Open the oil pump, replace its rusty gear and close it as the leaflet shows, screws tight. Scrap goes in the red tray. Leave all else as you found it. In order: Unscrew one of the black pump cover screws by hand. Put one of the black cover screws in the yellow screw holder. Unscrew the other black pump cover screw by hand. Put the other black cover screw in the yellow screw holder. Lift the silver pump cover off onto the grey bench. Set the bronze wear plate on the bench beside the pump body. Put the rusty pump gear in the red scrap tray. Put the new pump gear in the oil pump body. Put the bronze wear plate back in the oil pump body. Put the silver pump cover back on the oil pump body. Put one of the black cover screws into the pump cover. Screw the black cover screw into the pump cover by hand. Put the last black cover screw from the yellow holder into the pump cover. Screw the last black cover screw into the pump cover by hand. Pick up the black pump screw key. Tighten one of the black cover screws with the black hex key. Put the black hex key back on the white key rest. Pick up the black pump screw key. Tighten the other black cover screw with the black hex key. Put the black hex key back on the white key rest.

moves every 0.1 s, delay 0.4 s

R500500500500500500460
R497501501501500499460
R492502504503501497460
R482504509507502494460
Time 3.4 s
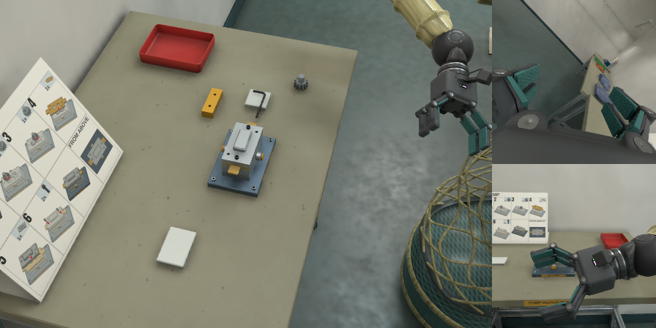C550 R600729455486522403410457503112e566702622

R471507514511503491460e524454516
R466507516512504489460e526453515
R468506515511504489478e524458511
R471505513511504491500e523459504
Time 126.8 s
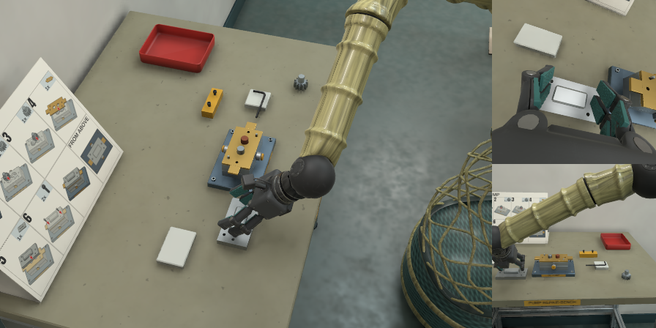C550 R491772444437575518526499596076e577679531

R502493532511472482500
R502496532510471482500
R502497531508471482500
R502496531506470482500
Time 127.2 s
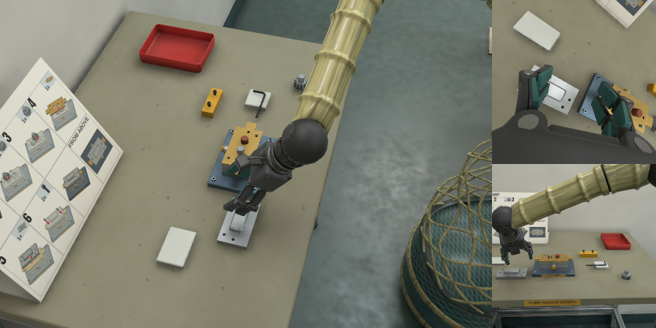C550 R492763453447584514499483599080e575674546

R502495532505469483500
R502494532504469484500
R502494531503469484500
R502494530501470484500
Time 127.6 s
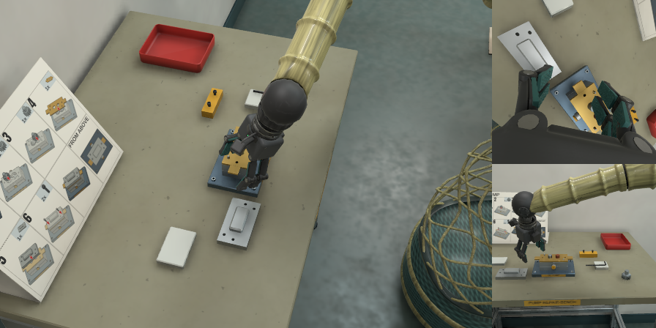C550 R493760467466594508452476585080e569677564

R503497527500473486500
R502502517499483491500
R501508506
R500507500501499499500
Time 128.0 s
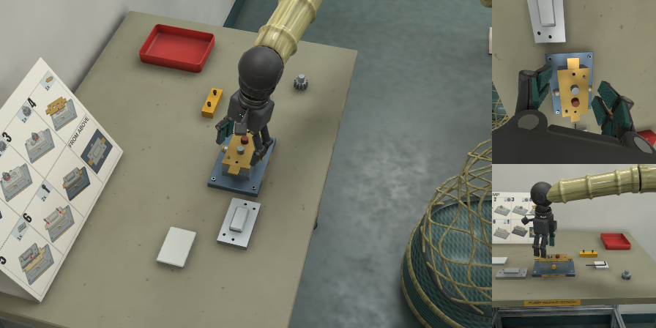C550 R494758480487599502415487551080e565684580

R500504500
R500501501500500500500
hold
hold
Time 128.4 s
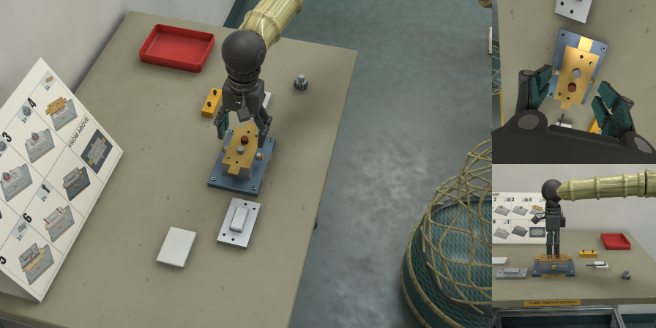C550 R495758488500600499404500527080e563689587

hold
R501505499
R500510500
R500514500
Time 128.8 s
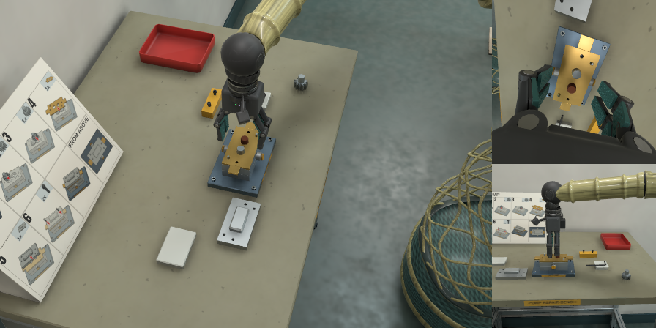C550 R495759488500600500404500527080e563690587

R500514500
R500512500
R500508500
R500504500
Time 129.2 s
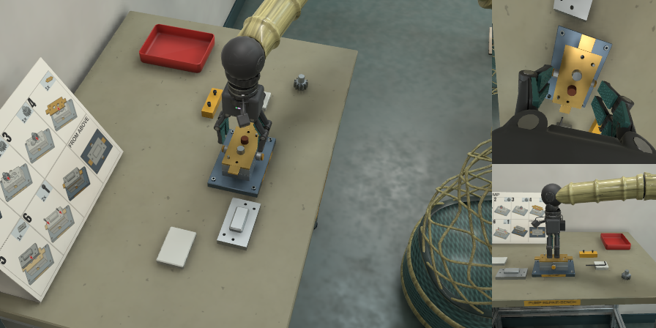C550 R495762488500600500404500527080e562691587

R500502500
hold
R500500500500500500460
R500500500500500500460
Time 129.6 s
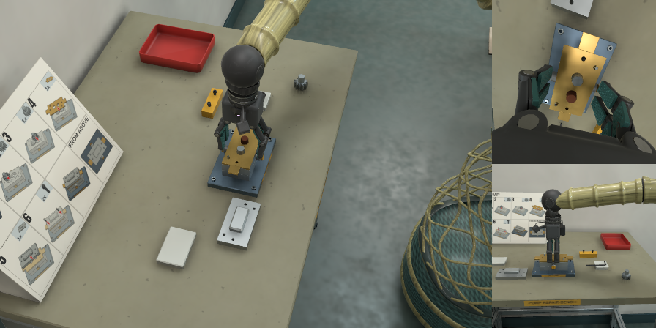C550 R495767488500600500404500527080e561693587

R501500500500500500460
R501500500500500500460
R500500500500500500490
R500500500500500500490
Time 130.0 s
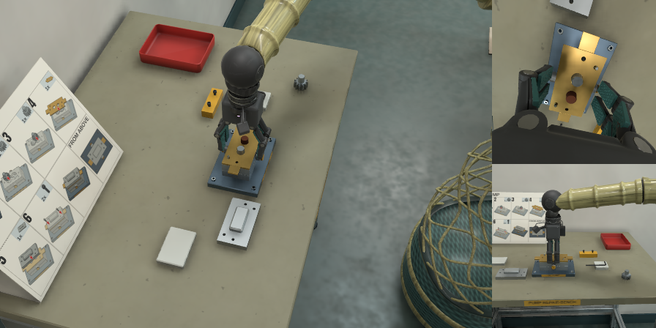C550 R495767488500600500404500527075e561693587

R500500500500500500490
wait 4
R500496500
R500492500
R501488499
R502486499
R508484498
R516482495
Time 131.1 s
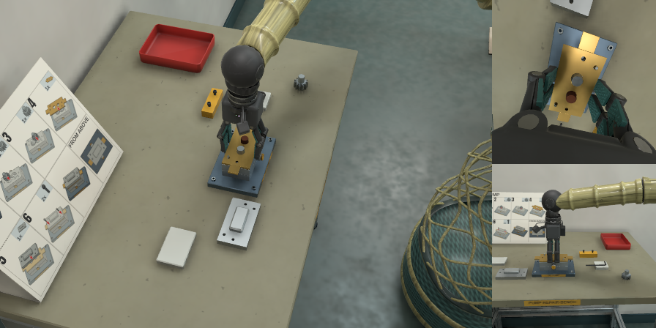C550 R495767488500600500404500527066e561693587

R530481491
R542482487
R550484485
R551491485
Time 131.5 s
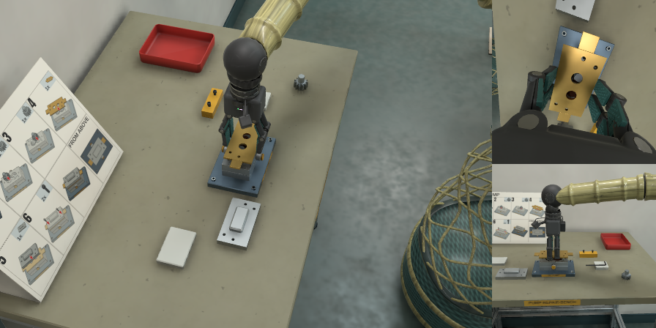C550 R497761488500600500404500527066e562691587

R540513488
R526535492
R511548497
R502547499500500500500
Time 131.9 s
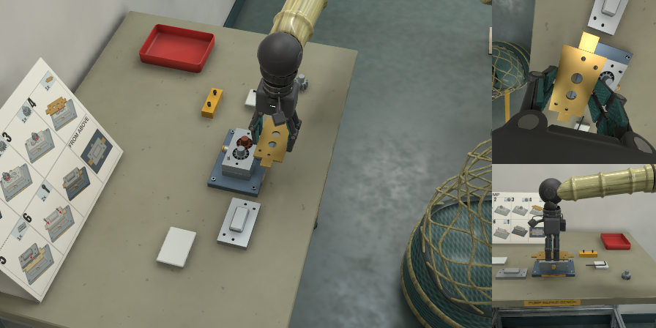C550 R515754482499600500404499527066e566683590

R500537500
R501527500
R501516500
R500507500
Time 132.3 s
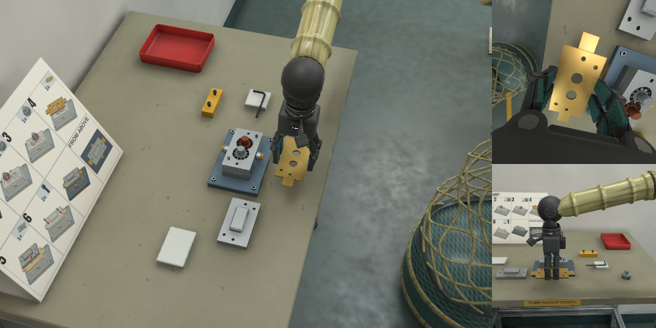C550 R525770479500600500404500527066e565685590

R500502500
R500502500500500500514
hold
hold
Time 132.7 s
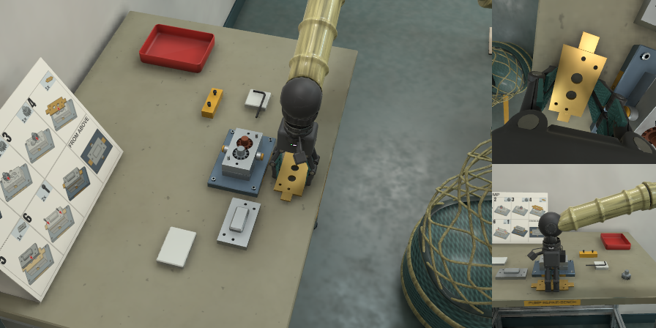C550 R525781479500600500404499527066e562691589

hold
hold
hold
R501495500
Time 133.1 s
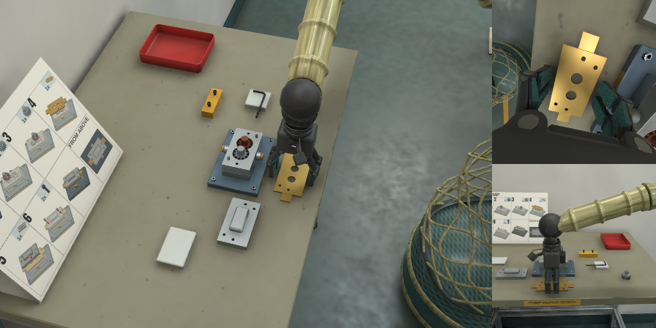C550 R524782479500600500404500527080e562691589

R501488500500501500460
R501477500501506503500
R501468500501512506500
R501461501500520510500
R500462503500528513500
R496471504499531515500
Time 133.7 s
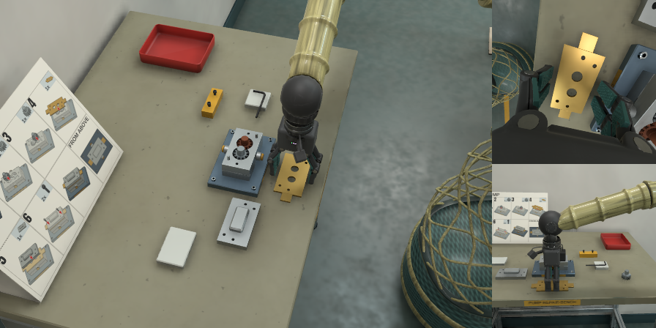C550 R525778480499600500404499529071e563690589

R491482505497532516500
R486489507495532516500
R483491509494532517500
R479492509492531518500
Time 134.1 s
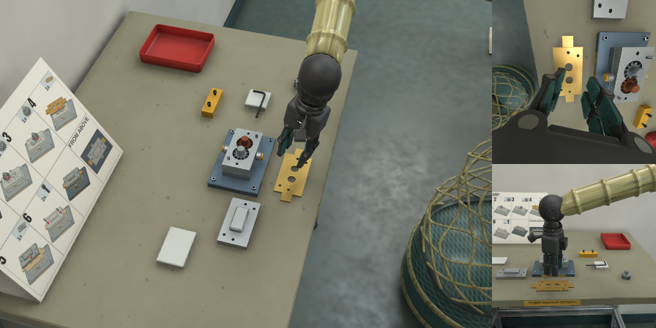C550 R525763480483599503421485559040e569675588

R476491509490530518500
R471490511489529518500
R467488512488528519500
R466487513488526518500
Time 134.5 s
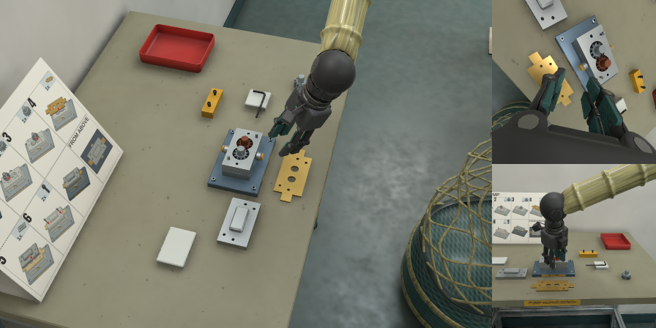C550 R518758484462592509463476590040e577662584

R468489512489522516500
R478497508493513510500
R491506503497505504500
R499508500
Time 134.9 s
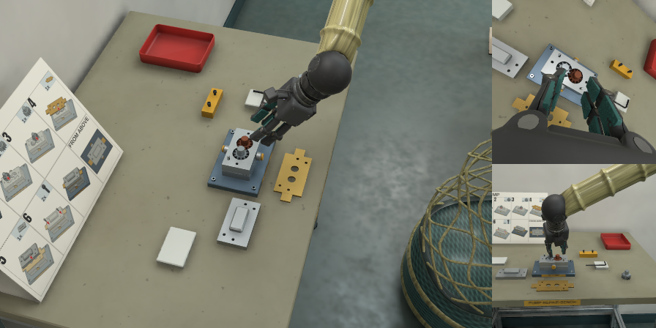C550 R505753489444581515510489599040e582655579

hold
R501501500
R500500500
hold
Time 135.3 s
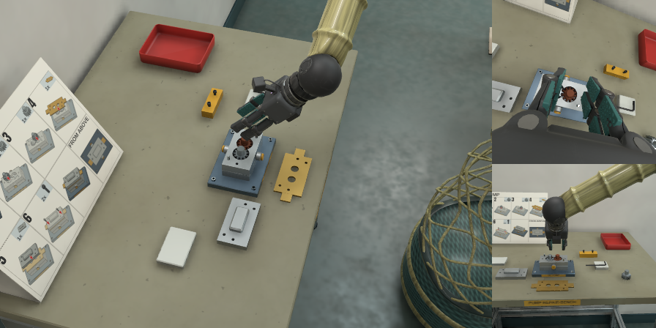C550 R497753492437576518527500596040e582655577

hold
R498503500500500501481
R496506501
R495507502
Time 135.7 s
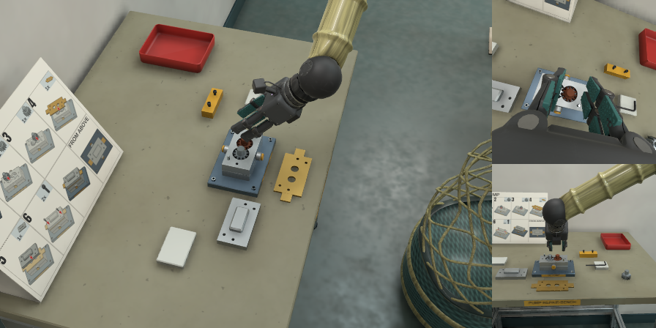C550 R497754491437576518527500596040e582655576

R494508503
R496509502
R497510501
R499510500
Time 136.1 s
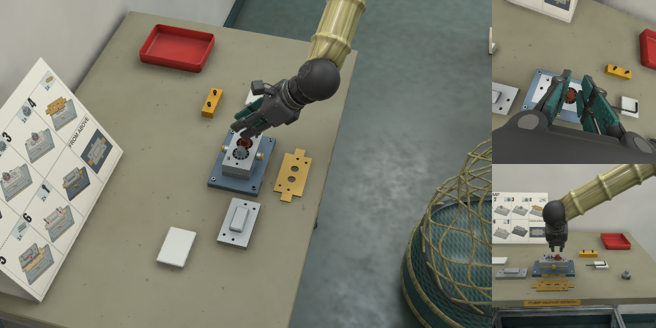C550 R496755492436575518527500596021e581656576

R500509500
R500508500
R500507500
R500505500
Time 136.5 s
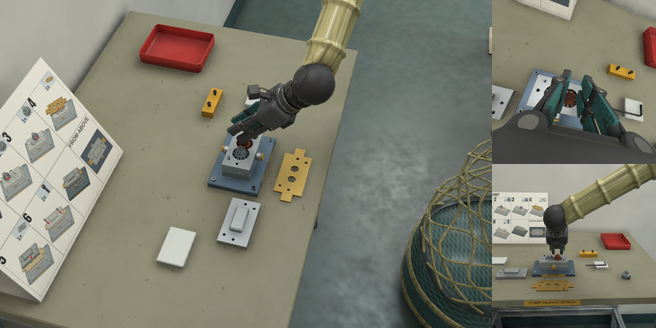C550 R494760493436575518527500596021e580658576

hold
hold
R501500500500500500479
hold
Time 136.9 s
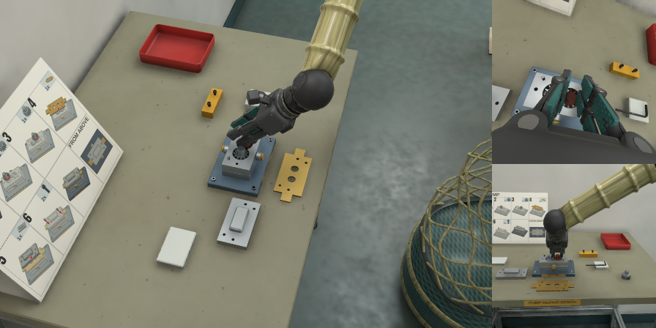C550 R494763493436575518527500596021e579660575

hold
R500500499
hold
hold
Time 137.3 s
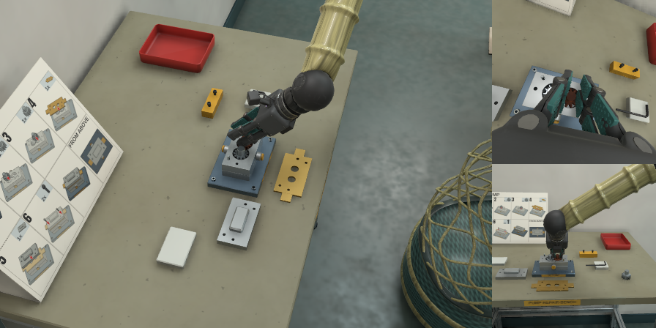C550 R494763493436575518527500596018e578660575

R500496500
R500492500
R500487500
R500486499
R500485499
R500485501
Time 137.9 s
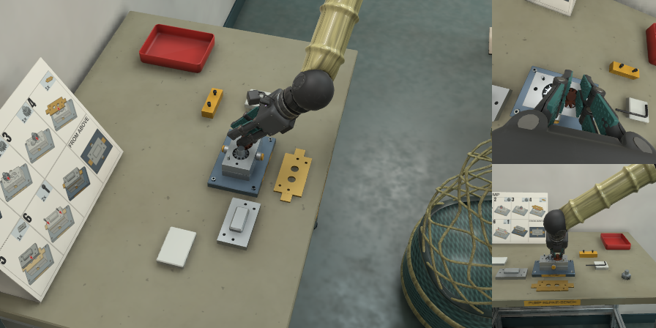C550 R494762493436575518527500596018e579660575

R497486508500499500500
R492487518
R486489532500498500500
R481491543500496500500
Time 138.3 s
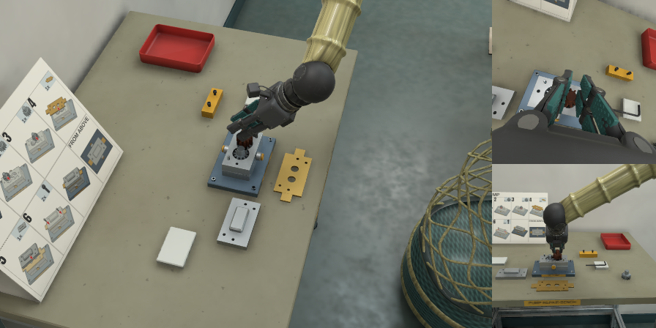C550 R494757492436575518527500596018e580658576

R478492550500496500500
R477493552500496500500
R477494553500496500500
R477494553500496500500
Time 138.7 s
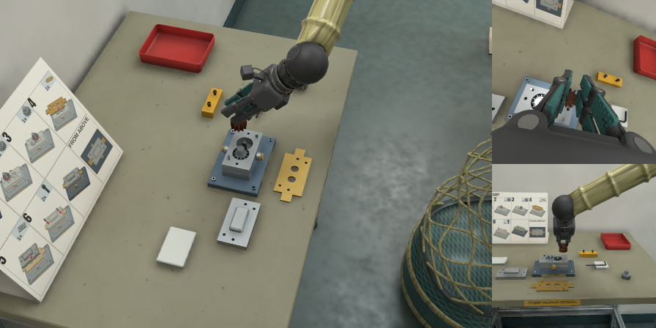C550 R490752503436575516524500597018e582656584

R477496553500496500500
R477499554500496500500
R477501554500496500500
R477502553500496501500
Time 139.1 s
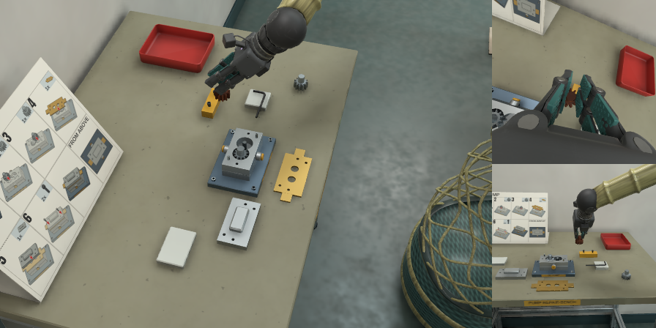C550 R479749525435575512518500598018e583657603

R477506552500496501500
R477511550500496500500
R478518549500496500500
R480525547500496500500
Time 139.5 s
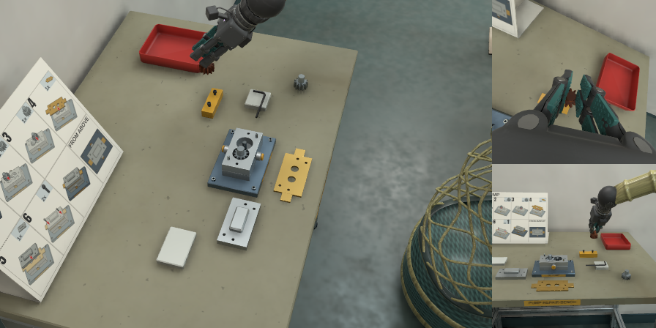C550 R469749549435575508512500599018e586662621

R482528542500497501500
R485529535500497501500
R491526521
R497523508
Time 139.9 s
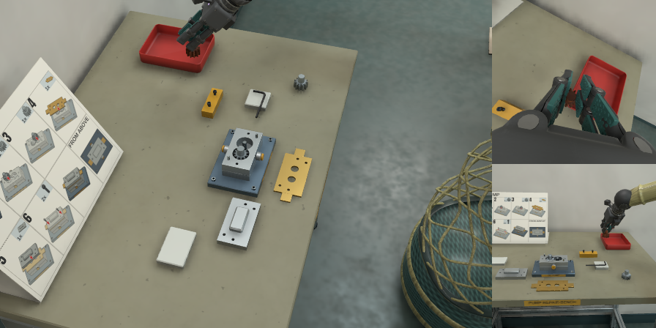C550 R459755571434575503506500600018e587670635

R500515501
R501508499
R501503499
R501501499500500500522
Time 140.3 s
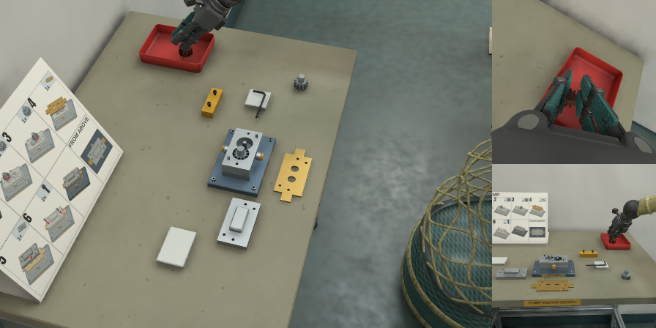C550 R453768584434575501502501600018e586680643

hold
hold
hold
hold
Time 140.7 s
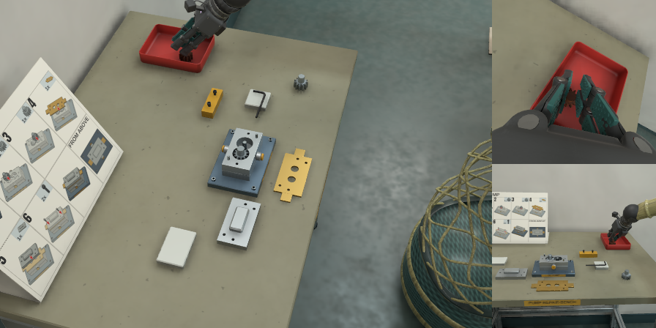C550 R453771584434575501502501600018e585682643

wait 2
R500491500
R502483499
R512480495500499500500
R525484491501498499500
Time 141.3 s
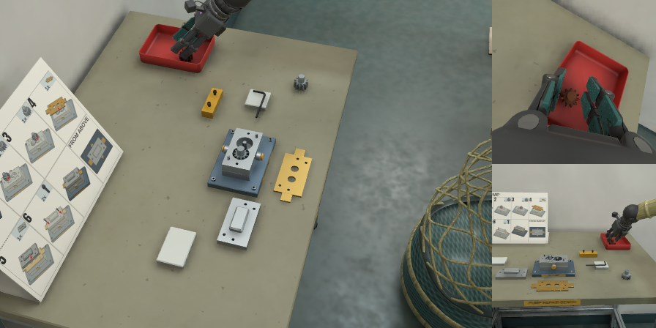C550 R453772584434575501502500600040e585682643

R540489485501498499500
R553494481500497499500
R559495478500496499500
R560496478500496499500
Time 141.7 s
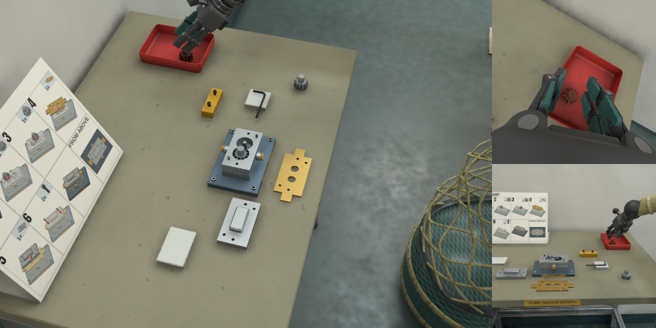C550 R457765582434575500501500600040e587679644

R560497477500496499500
R560497478500496498500
R559497478500496498500
R560497478500496498500
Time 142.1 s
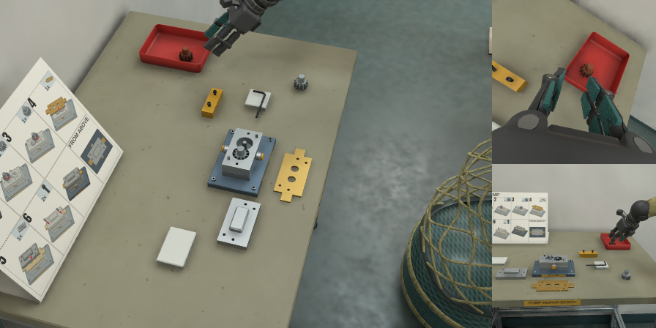C550 R479762575434575498496500600040e596672650

R560497478500496498500
R559497478500496499500
R553498480500497499500
R545501483500497498500
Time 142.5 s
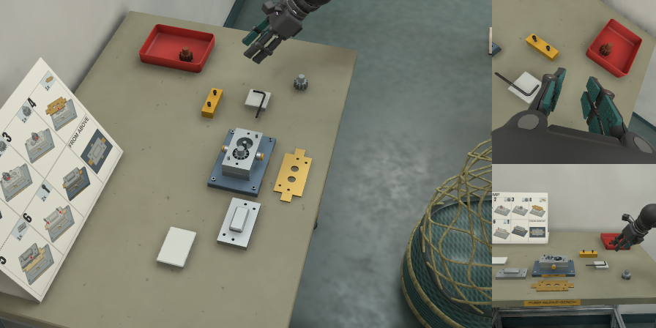C550 R505761565435576494490500600040e605667656

R527505490
R510510496
R501509499
R500506499
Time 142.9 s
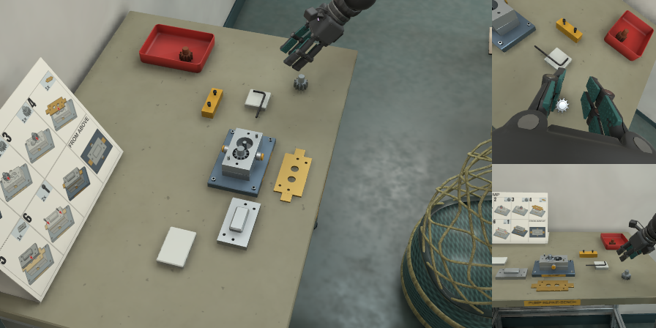C550 R529759557436576491485500599040e612663659

hold
hold
hold
R498503501500504500488
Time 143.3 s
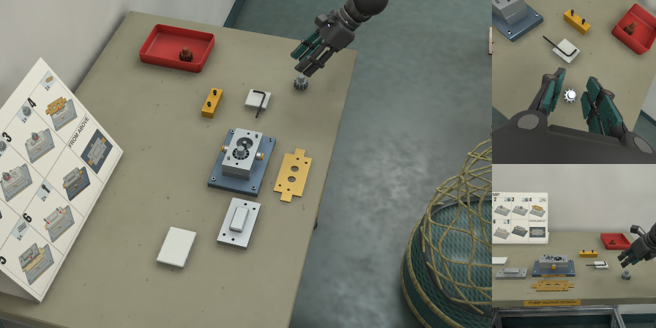C550 R534763555437577490484500599040e612663659

R496507502500507501500
R494511502500509501500
R494513503500510500500
R496512502500507500500
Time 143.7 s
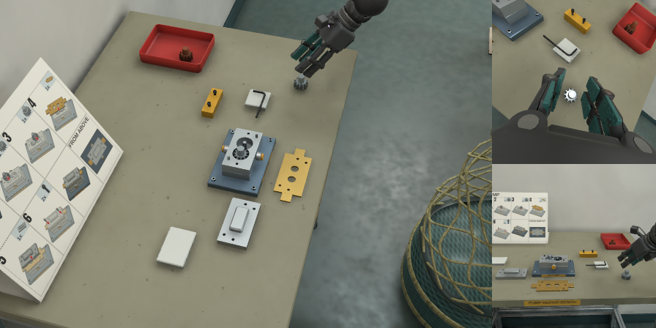C550 R534763555437577490485500599040e611664659

R499511500
R501510500
R501508500
R500505499
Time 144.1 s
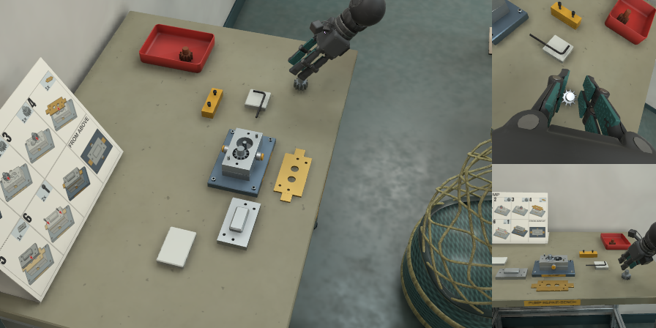C550 R531768556436577499498500600028e606664655

hold
hold
R500500500500500500472
hold
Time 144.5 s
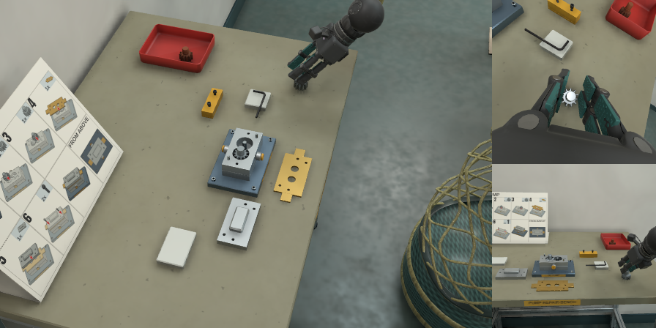C550 R531772556436577499499500600028e604666654

hold
hold
hold
hold
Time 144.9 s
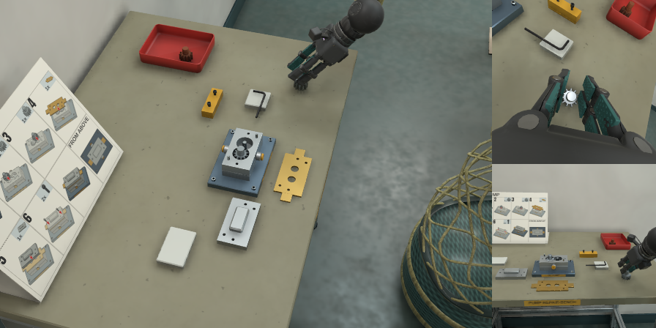C550 R531772556436577499499500600021e603666654

R501494500
R500486499
R497475494500501500500
R493467487500502500500
R487459476501503499500
R481456467501504500500
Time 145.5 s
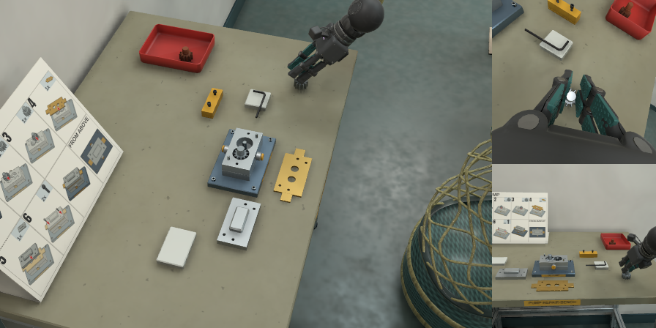C550 R531771556436577499499500600017e604666654

R476461458500505500500
R472471453500506500500
R469482449500506500500
R468492446500506501500
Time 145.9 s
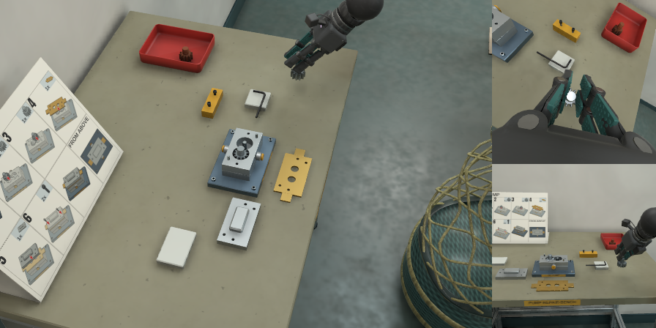C550 R527756549436577502503500600017e606658648

R468499445500507501500
R468505446500507501500
R468509446500506501500
R469512448499506502500
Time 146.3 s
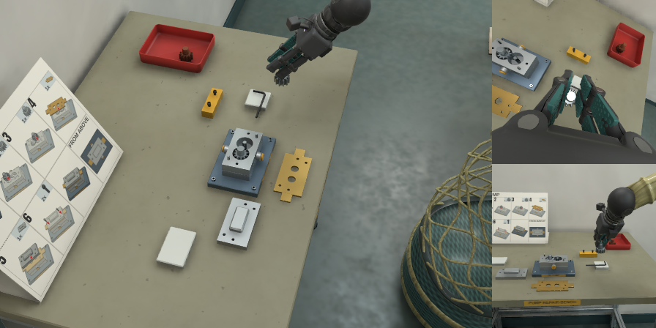C550 R515745528438578508512499599017e599650626

R474514456499505502500
R481516467500503501500
R489515483500502501500
R496513495
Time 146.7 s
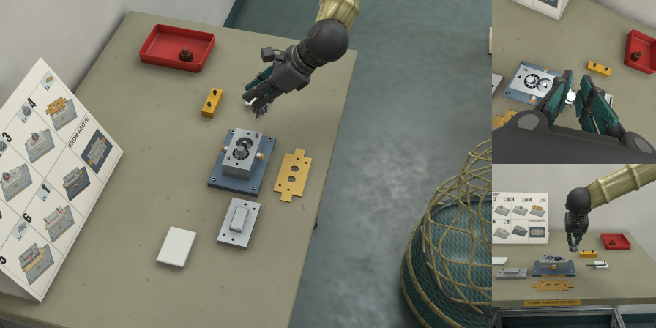C550 R501747505439578515522499598017e586652597

R500508501
R501504502
hold
hold
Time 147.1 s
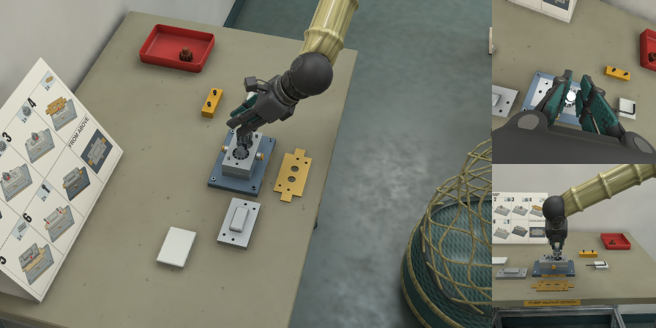C550 R494754492439577518527499596017e579659580

R501500500
hold
hold
hold
R500500500
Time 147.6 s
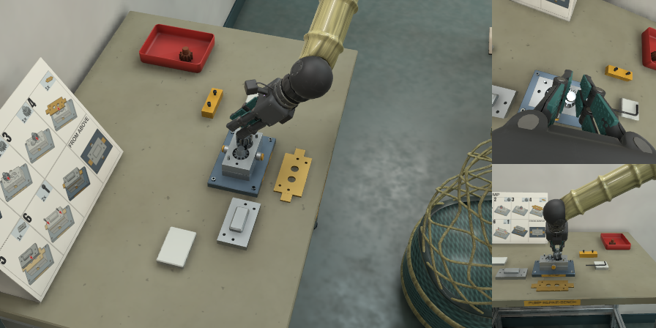C550 R494756493438577517527500596017e578660579

R500502500
R500504500500499501500
R500505500
R500504500
R500505500
R500505500
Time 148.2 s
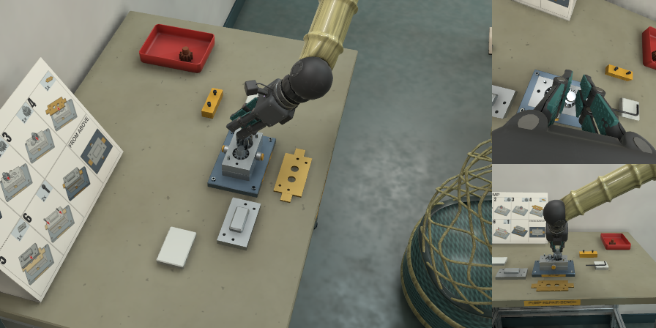C550 R494757493438577517527500596017e578660579

R500504500
R500504500
R500505500
R500505500
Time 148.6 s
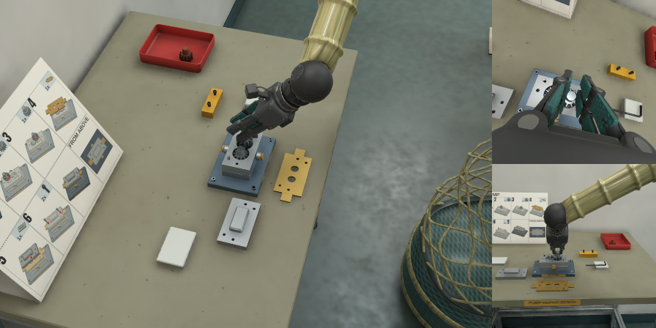C550 R494759493438576517526500597017e578661579

R500505500
R500505500
R500504500
R500503500
